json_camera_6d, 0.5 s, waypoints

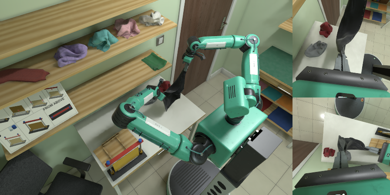R 283 -203 1355, -9 68 73, -49 60 -63, 2. L 112 -12 1401, 36 15 92, 72 58 -38, 2. Base. Camera 1405, -1 -63 -77
{"right": {"position": [0.283, -0.203, 1.355], "rotation": [0.866, 0.411, -0.284, -0.492, 0.604, -0.627], "gripper": 0.002}, "left": {"position": [0.112, -0.012, 1.401], "rotation": [0.592, -0.799, -0.106, 0.720, 0.583, -0.376], "gripper": 0.002}, "base": [0.000, 0.000, 0.000]}

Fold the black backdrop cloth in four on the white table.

{"right": {"position": [0.307, -0.181, 1.384], "rotation": [0.986, 0.152, -0.074, -0.161, 0.719, -0.676], "gripper": 0.000}, "left": {"position": [0.104, -0.003, 1.379], "rotation": [0.685, -0.727, 0.049, 0.677, 0.611, -0.411], "gripper": 0.000}, "base": [0.000, 0.000, 0.000]}
